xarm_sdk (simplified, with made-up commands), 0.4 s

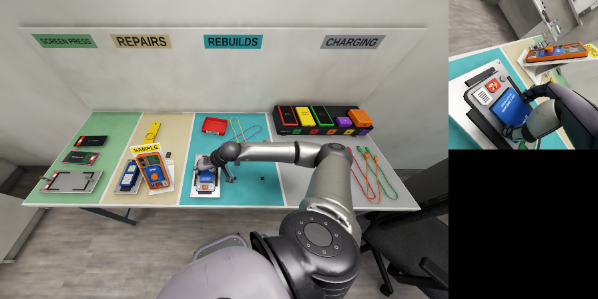R 417 -59 37, 10 -3 -99, 36 93 1, 52, tips 13 8 105, 20 72 106, 6 72 105, -8 36 47. Base. Head -21 55. Camera 118 -28 627, 54 -20 -82, -35 -94 0
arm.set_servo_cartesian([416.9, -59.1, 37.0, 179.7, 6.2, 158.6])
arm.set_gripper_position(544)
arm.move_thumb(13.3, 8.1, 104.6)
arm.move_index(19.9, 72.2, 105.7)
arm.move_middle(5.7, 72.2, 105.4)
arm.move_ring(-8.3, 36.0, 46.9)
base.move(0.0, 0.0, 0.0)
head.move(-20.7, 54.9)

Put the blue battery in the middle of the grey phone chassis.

arm.set_servo_cartesian([414.3, -57.5, 35.1, 179.6, 5.9, 158.3])
arm.set_gripper_position(386)
arm.move_thumb(13.8, 19.8, 103.6)
arm.move_index(19.6, 66.8, 105.6)
arm.move_middle(5.4, 65.9, 104.6)
arm.move_ring(-8.3, 36.1, 46.8)
base.move(0.0, 0.1, 0.0)
